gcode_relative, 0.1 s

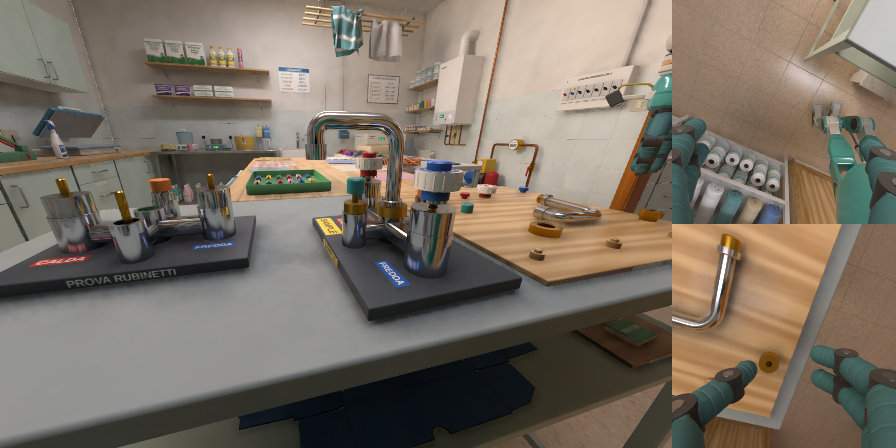R 177 -783 964, 0 -4 -100, -4 -100 4, 46, tips 0 -32 145, 12 31 147, -12 31 147. L 301 381 1116, 0 0 -100, 0 -100 0, 126, tips 0 75 145, 12 -74 147, -12 -74 147. Base. Head -38 20. Camera 177 -56 1010, 74 -58 -34, -62 -79 0

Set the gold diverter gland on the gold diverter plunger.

T1 G91 G1 X0.0 Y0.0 Z0.0 A0.0 B0.0 C0.0 S45.7
M100 (base) 5.3 8.8 -1.0
